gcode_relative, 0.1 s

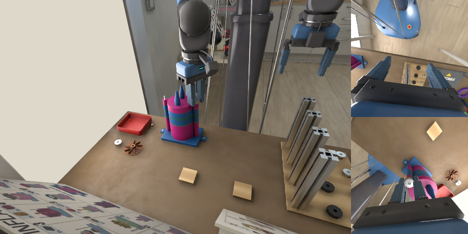R 368 -114 164, 0 0 -100, 80 -60 0, 23. L 212 171 215, 0 0 -100, 0 100 0, 94. Base. Camera 830 22 462, -73 -33 -60, -36 93 -8

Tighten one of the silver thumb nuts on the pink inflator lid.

T1 G91 G1 X-0.3 Y0.0 Z-0.1 A0.0 B0.2 C-5.8 S38.4
